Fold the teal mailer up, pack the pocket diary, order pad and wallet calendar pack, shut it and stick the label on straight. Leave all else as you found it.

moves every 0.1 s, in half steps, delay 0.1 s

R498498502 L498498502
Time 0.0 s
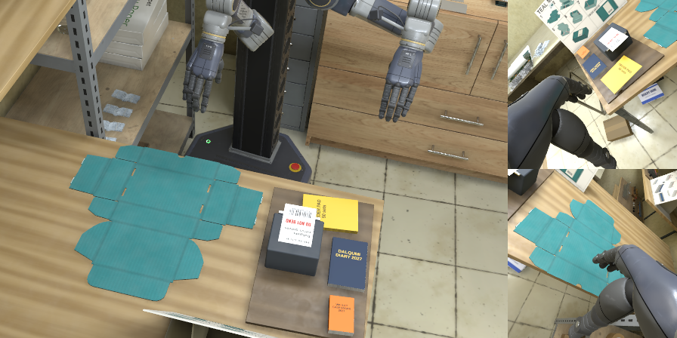C547 R490779576500600500466500406096t515488623i521606624m504606625r487607622l472604602e518782650 L600764560500600500534500594096t515512623i521394624m504394625r487393622l472396602e634766634

B503502499
B510508496
L500500500 B519517493
B528525490
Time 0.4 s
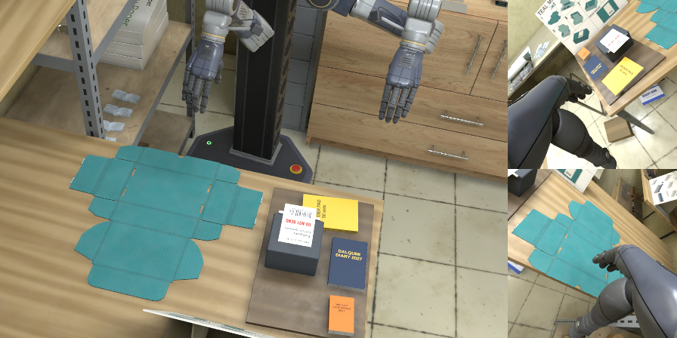C547 R490778572500600500465500406096t515488623i521606624m504606625r487607622l472604602e520782645 L600763555500600500535500594096t515512623i521394624m504394625r487393622l472396602e635766627

R504504494 B536531488
B541535485
B545538483
B547540483
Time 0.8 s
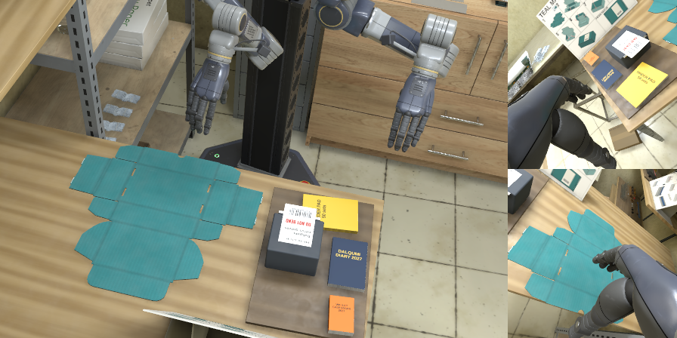C547 R494779551500600500461500408096t515488623i521606624m504606625r487607622l472604602e526782623 L603764529500600500539500592096t515512623i521394624m504394625r487393622l472396602e640766600

B547540483
B545538484
B540534486
B534529488
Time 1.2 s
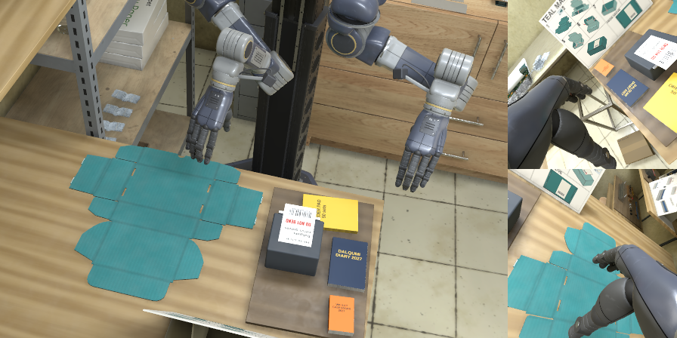C547 R496779527500600501456500410096t515488623i521606624m504606625r487607622l472604602e531782599 L604765500500600501544499590096t515512623i521394624m504394625r487393622l472396602e645766570

B527523490
B518516493
B508508497
hold
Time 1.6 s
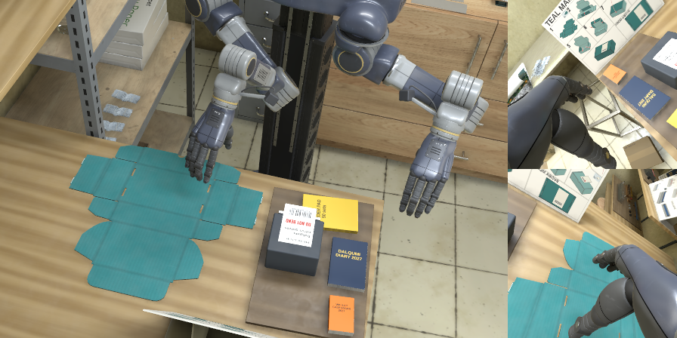C547 R496779517500600501454501411096t515488623i521606624m504606625r487607622l472604602e534782588 L603765487500600501546499589096t515512623i521394624m504394625r487393622l472396602e646766557

hold
hold
hold
hold
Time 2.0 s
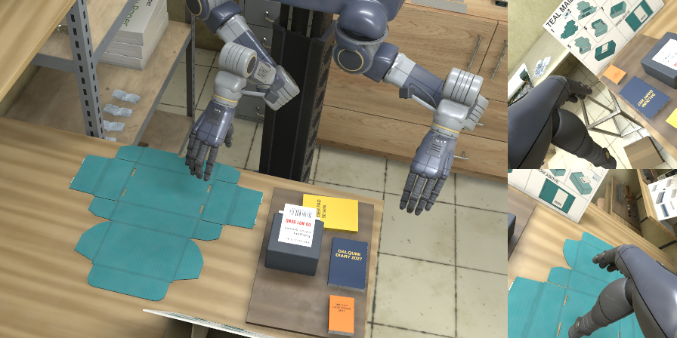C547 R496779519500600500454500411096t515488623i521606624m504606625r487607622l472604602e533782588 L603764489500600500546500589096t515512623i521394624m504394625r487393622l472396602e646766557

hold
hold
hold
hold
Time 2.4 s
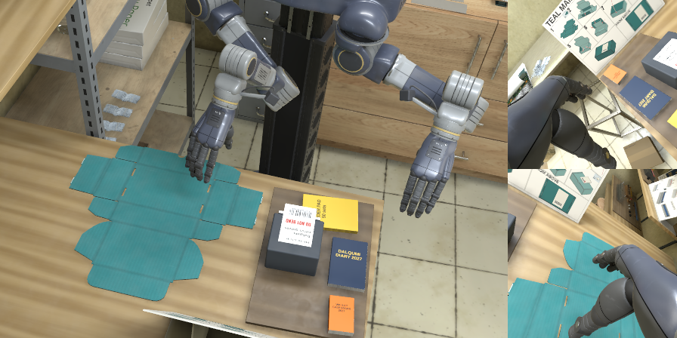C547 R496779518500600500454500411096t515488623i521606624m504606625r487607622l472604602e534782588 L603764488500600500546500589096t515512623i521394624m504394625r487393622l472396602e646766557

hold
R498496502 L498496502
R498486502e500488500 L498486502e500488500
R498476502e500476500 L498474502e500476500
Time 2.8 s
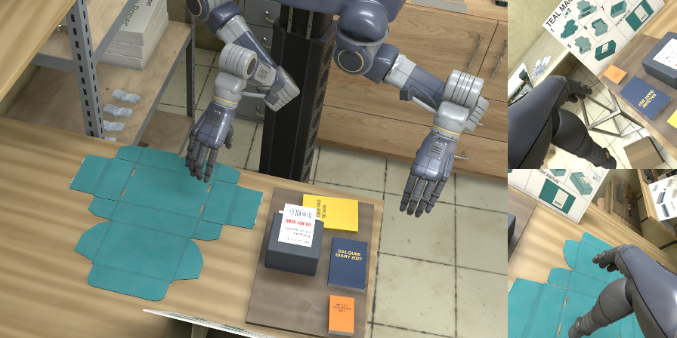C547 R496777518500600500454500411096t515488623i521606624m504606625r487607622l472604602e533781588 L603763488500600500546500589096t515512623i521394624m504394625r487393622l472396602e646765557

R501466504e500466500 L501466504e500468500
R501458504e500460498 L501458504e500462498
R498448502e501452496 L499448504e499454496
R498450502e499454496 L498450502e499454496
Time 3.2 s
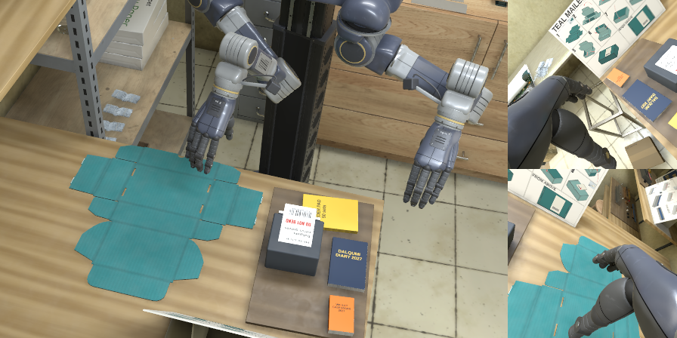C547 R496768518500600500454500411096t515488623i521606624m504606625r487607622l472604602e534772587 L603754488500600500546500589096t515512623i521394624m504394625r487393622l472396602e646756557

R498458502e500460500 L498456502e500460498
R499462504e500462500 L498460502e500462500
R501462504e500462500 L499462504e500464500
R500460502e500462500 L501460504e500462500
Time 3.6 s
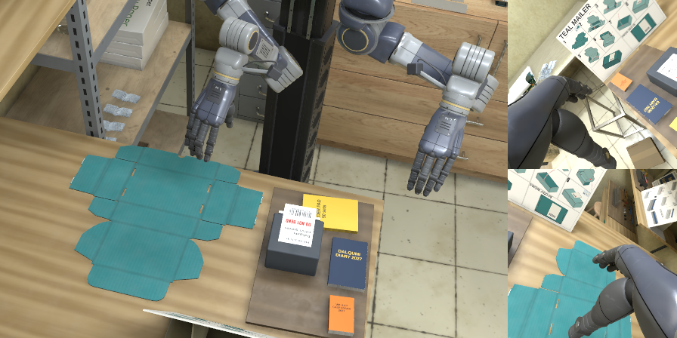C547 R496759518500600500454500411096t515488623i521606624m504606625r487607622l472604602e534763587 L603745488500600500546500589096t515512623i521394624m504394625r487393622l472396602e646747557

R498460502e500462500 L501460504e500462500
R499460504e500460500 L498458502e500462498
R499462504e500462500 L498460502e498462498
R498460502e500460500 L498460502e500462500
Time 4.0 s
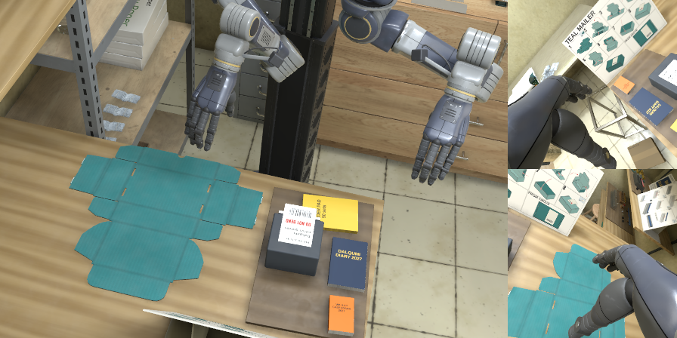C547 R496750518500600500454500411096t515488623i521606624m504606625r487607622l472604602e534754587 L603736488500600500546500589096t515512623i521394624m504394625r487393622l472396602e646738556

R498458502e500460498 L499458504e500460500
R499460504e500462500 L499460504e500464500
R499462504e500462500 L501462504e498464500
R499462504e500462502 L499462504e500464500
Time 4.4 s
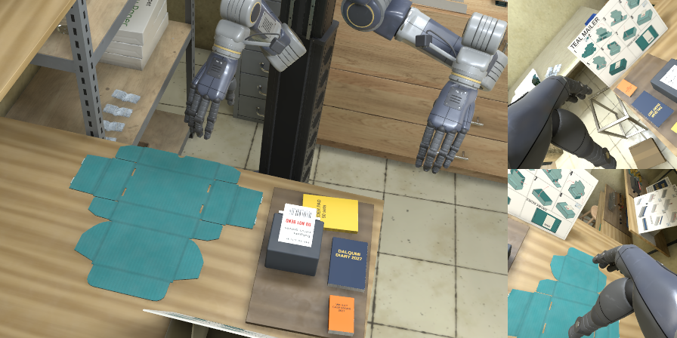C547 R496742518500600500454500411096t515488623i521606624m504606625r487607622l472604602e534746587 L603727488500600500546500589096t515512623i521394624m504394625r487393622l472396602e646730557

R500462502e500462500 L499460504e500462500
R500462502e500462500 L498460502e500462498
R499462504e500462500 L498460502e500462498
R499460504e500462500 L499460504e500464500
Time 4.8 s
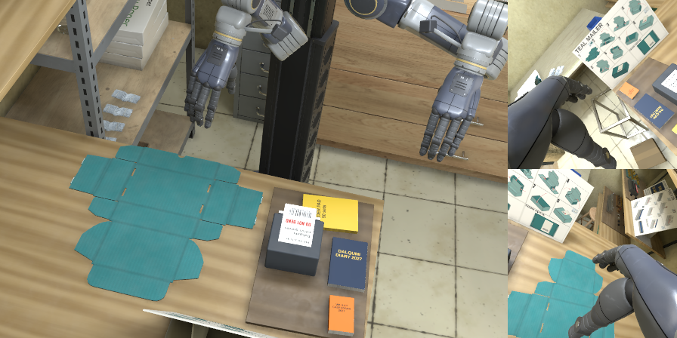C547 R496733518500600500454500411096t515488623i521606624m504606625r487607622l472604602e534737587 L603719488500600500546500589096t515512623i521394624m504394625r487393622l472396602e646721556

R499466504e498464502 L499464504e498466502
R498474502e499470506 L501474504e499472504
R498486502 L499486504e498484502
hold
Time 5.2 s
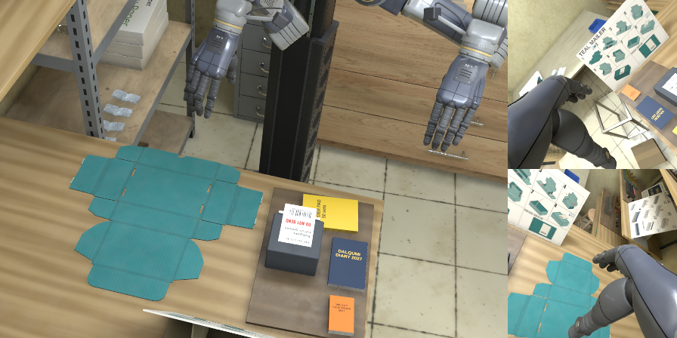C547 R496728518500600500454500411096t515488623i521606624m504606625r487607622l472604602e533731588 L603713488500600500546500589096t515512623i521394624m504394625r487393622l472396602e646715557

R501498504
hold
hold
hold
Re489508495
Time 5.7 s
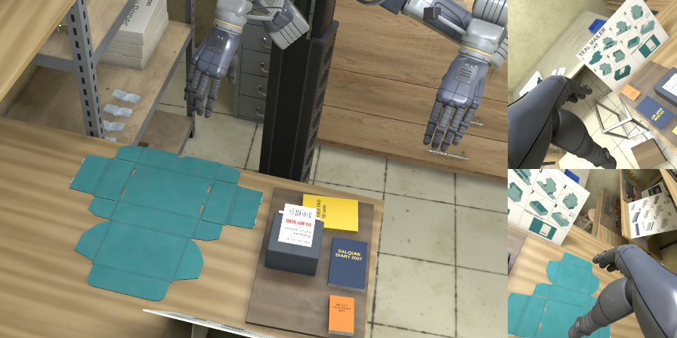C547 R496728518500600500454500411096t515488623i521606624m504606625r487607622l472604602e534731588 L603713488500600500546500589096t515512623i521394624m504394625r487393622l472396602e646715557

Re468522486
Re451532482
Re445530481
Re445526481 L498498502
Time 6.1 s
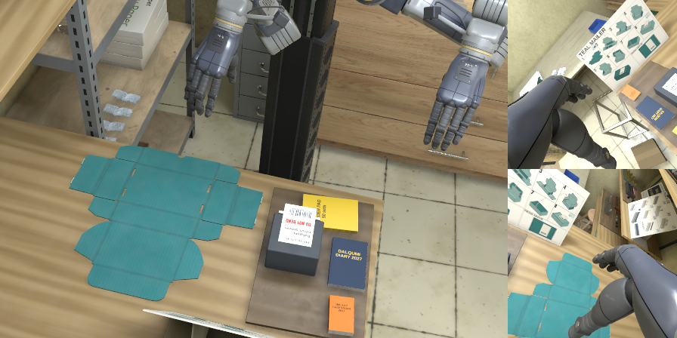C547 R496728518500600500454500411096t515488623i521606624m504606625r487607622l472604602e524737585 L603713488500600500546500589096t515512623i521394624m504394625r487393622l472396602e646715557

Re445522481
Re445518483
Re445514483
Re462508489
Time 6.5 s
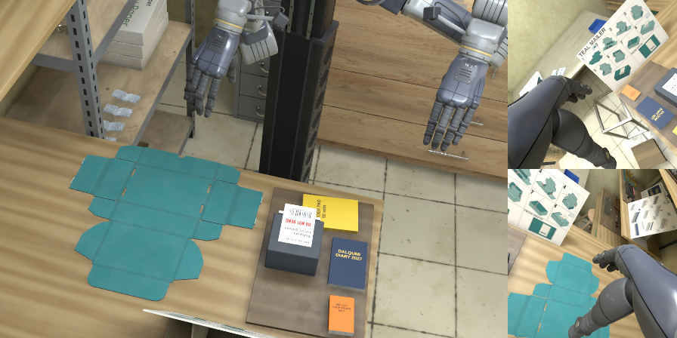C547 R496728518499600500454500411096t515488623i521606624m504606625r487607622l472604602e512742581 L603713488500600500546500589096t515512623i521394624m504394625r487393622l472396602e646715557

hold
hold
L501498504
hold
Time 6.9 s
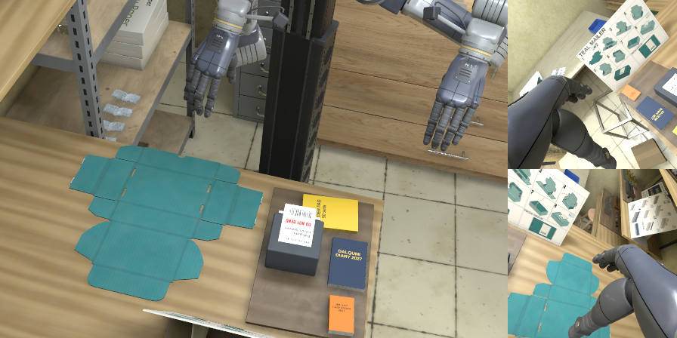C547 R496728518500600500454500411096t515488623i521606624m504606625r487607622l472604602e510742581 L603713488500600500546500589096t515512623i521394624m504394625r487393622l472396602e646715557

hold
Ri499500500m500496500
Ri497500500m500476497r500484501l500495502
Ri496500500m501449480r500456492l502471507
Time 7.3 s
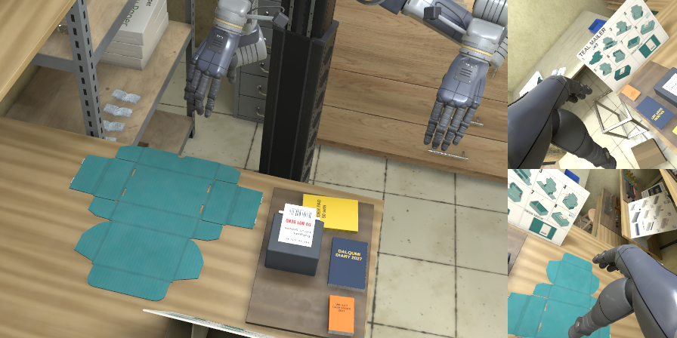C547 R496728518500600500454500411096t515488623i520606624m504599625r487603622l472603603e510742581 L603713488500600500546500589096t515512623i521394624m504394625r487393622l472396602e646715557

Ri495500500m502445456r502438465l506442491
Rm502465456r503452448l507441463
Rm501487473r503478457l505466455
Rl501493468
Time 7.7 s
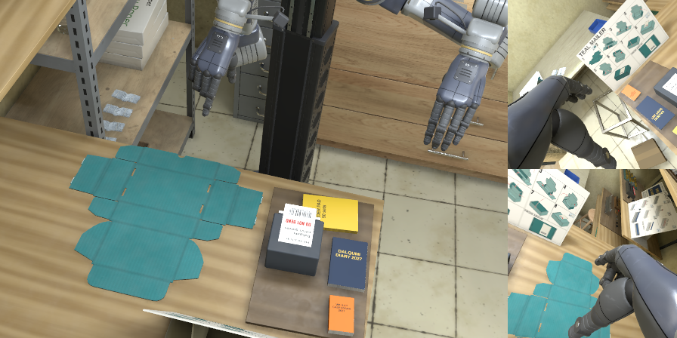C547 R496728518500600500454500411072t515488623i515605624m506545579r490540574l479538574e510742581 L603713488500600500546500589096t515512623i521394624m504394625r487393622l472396602e646715557

Rm500499495r500500495l500501487
Rr500500496l500500494
Rt500503501i500492502 L497500504
R490506503500502500500t500511502i500483500r500500497 L489508507500502500500
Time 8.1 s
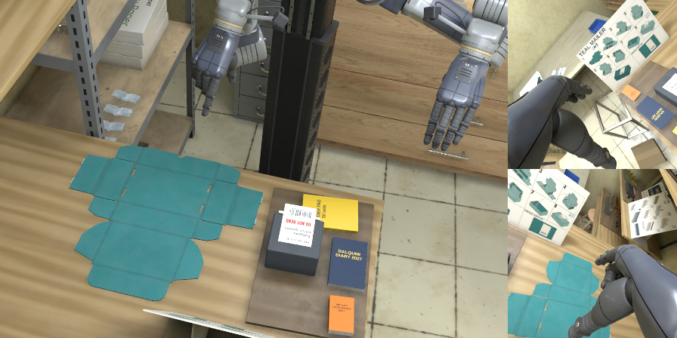C547 R496728518500600500454500411071t515488623i515604624m506544575r490540567l478539560e510742581 L603713488500600500546500589096t515512623i521394624m504394625r487393622l472396602e646715557

R480514505500504498500t500511501i500484497e503508508 L476518513500506500500
R467530506500508498500t500512500i500488492e506516517 L452538520500512500500
R450544506500512498500t500509497i501488484e495526523 L431556529500518500500
R439554508500514498500t500510491i501491486 L420564533500520500500
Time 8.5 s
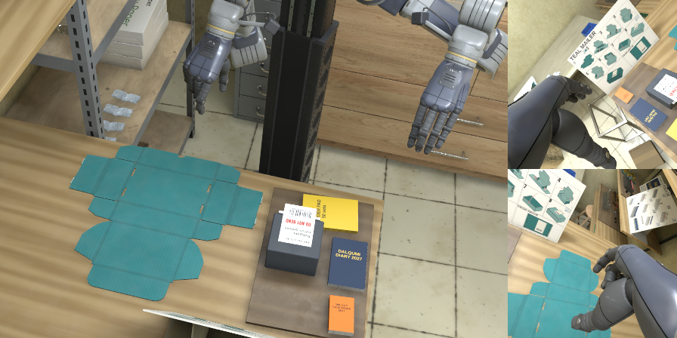C547 R489734518501600501449501414045t515503624i515582617m506544574r490540566l478539559e510746584 L594722492500600501553499585096t515512623i521394624m504394625r487393622l472396602e644722558

R433560509499516496500t500513483i500497492 L416568535498520500500
R431564509501518496500t500510485i500499497 L416570535498520500500e475552507
R430564507502518498500t500506498i501496498m500500499 L416568535500522500500e474546505
R432562507500518498500t499497502i500499499m501500500 L418568535500522500500e470546504
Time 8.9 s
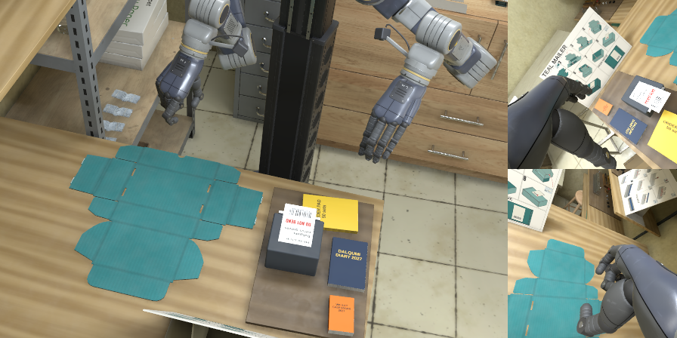C547 R474748519504600501438503421029t516516609i516577607m506544574r490540566l478539559e504753590 L575738499500600500566500575096t515512623i521394624m504394625r487393622l472396602e638734559

R431562509500516498500t500501499i500498500m501500500 L418570535500522500500e466546504
R431564509501516496500t500508494i500494499m500500498r500501498l501501498 L416570535500522502500e464546505
R430564507501518496500t500501498i500500501m499500500r500501500l501500500 L414570535500520502500e464542503
R430564507500518498500t500499498i499503501r500500501 L416570535500520500500
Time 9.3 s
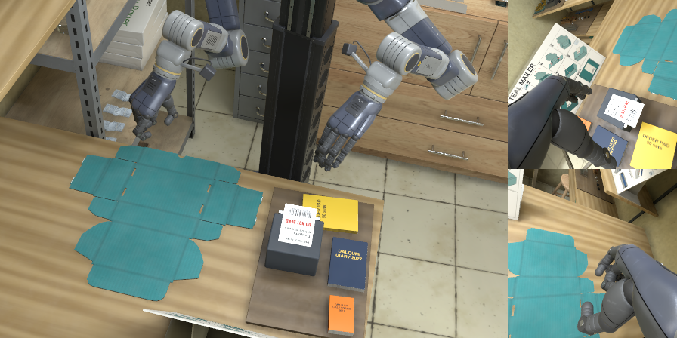C547 R459763521507600502429506430023t516520608i517572607m506544573r490541565l479539558e499757595 L556754506500600501578500563096t515512623i521394624m504394625r487393622l472396602e630743559

R433562509500518498500i499505501 L418568535498522500500
R433562509502516498500l500500501e473510512 L418568535498522500500
R432562507502516498500 L416570535500520500500
R430564507502518498500 L416570535500520500500
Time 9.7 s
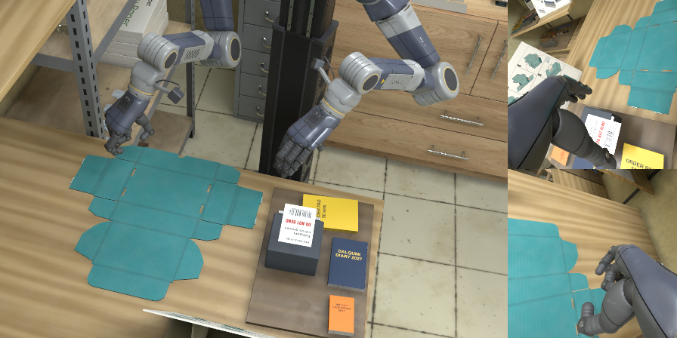C547 R444777522509600502420509440029t516516607i516577608m506544574r490540567l479539560e494760597 L538770513500600500587499549096t515512623i521394624m504394625r487393622l472396602e622751559

R431564509502518498500 L418570535498522500500
R433564509500516498500 L418570535498522502500
R437566508500516498500 L418570533500520502500e459516483
R446570507502514498500 L423574532500520500500
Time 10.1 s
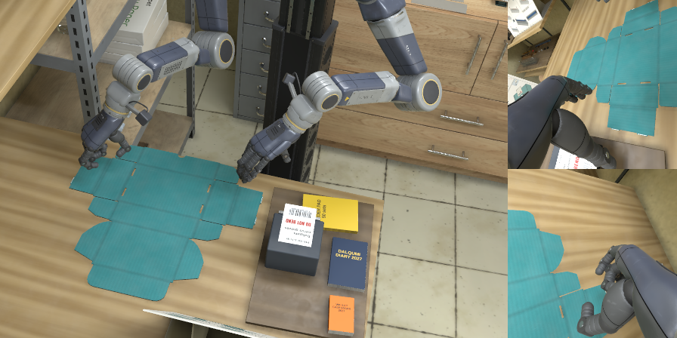C547 R429792523512599502414511451029t516516607i516577608m506544574r490540567l479539560e490760597 L519786521500600500594500534096t515512623i521394624m504394625r487393622l472396602e612756557

R458574505502510498500 L433582529498518500500
R476572503500506500500 L454586518498510502500
R492568503 L477586509500504502500
R500552502 L493568505500502502500
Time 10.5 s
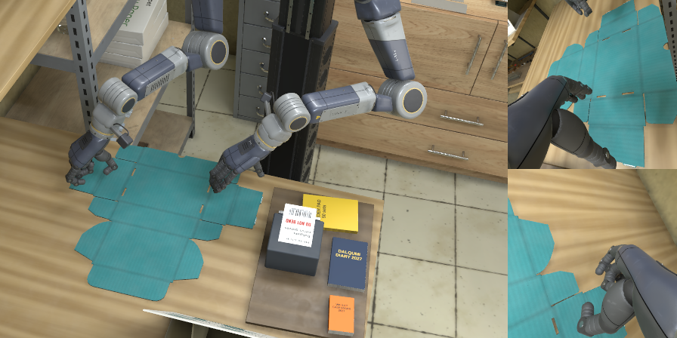C547 R423809523514599502411513456029t516516607i516577608m506544574r490540567l479539560e487760597 L508805525501600500597499525096t515512623i521394624m504394625r487393622l472396602e606759558

R502532502 L500546502
R502514502 L502524500
hold
hold
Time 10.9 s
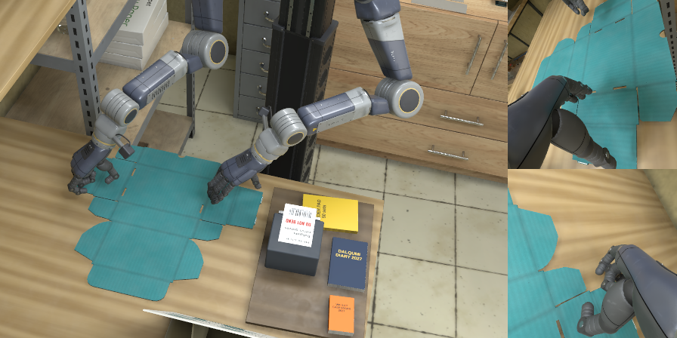C547 R423813523513599502411513456029t516516607i516577608m506544574r490540567l479539560e486760598 L508811525500600500597500525096t515512623i521394624m504394625r487393622l472396602e605760559

hold
L502498502
hold
R501496504
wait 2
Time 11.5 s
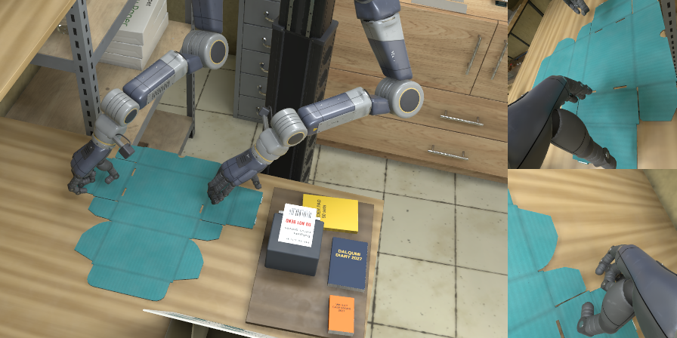C547 R423813523513599502411512456029t516516607i516577608m506544574r490540567l479539560e487760598 L508811525500600500597500525096t515512623i521394624m504394625r487393622l472396602e605760560

hold
R500512502 L500508502
R502524502 L500520502
R502530504 L501532504
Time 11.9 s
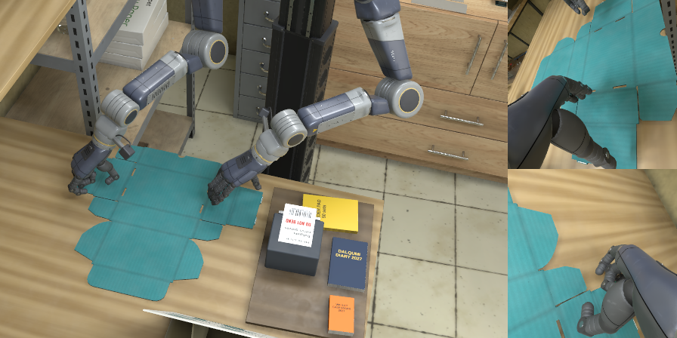C547 R423816523513599502411513456029t516516607i516577608m506544574r490540567l479539560e486761598 L508814525500600500597500525096t515512623i521394624m504394625r487393622l472396602e605760560

R501530504 L502536504
R500528502 L502532504
R500524502 L500524502
R500518502 L500518502
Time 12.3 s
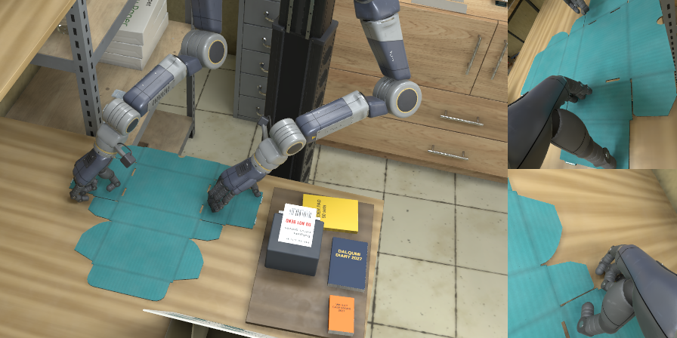C547 R423822524513599502411513455029t516516607i516577608m506544574r490540567l479539560e486761599 L508820525499600500597501525096t515512623i521394624m504395625r487393622l472396602e604761561

R500516502 L504520501
R500510500 L504520501m500498501
L504518501501500494500
hold
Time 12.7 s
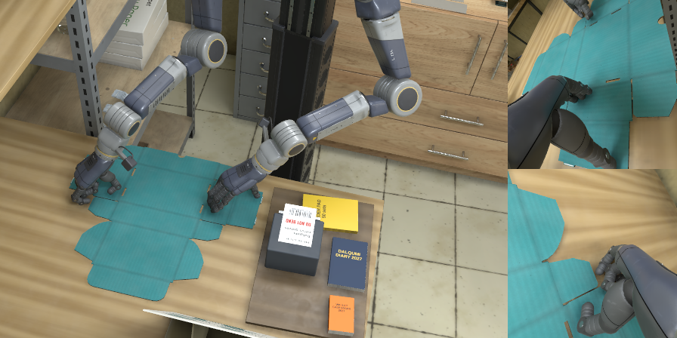C547 R423824524513599502411512456029t516516607i516577607m506544574r490540567l479539560e485761598 L508820525497600499597503525096t515513623i521394624m504395624r487393622l472396602e604761562

Lm499497501
hold
R504502499i500501501
R508502499 Lm499496502
R510502499i500501501 L504518501
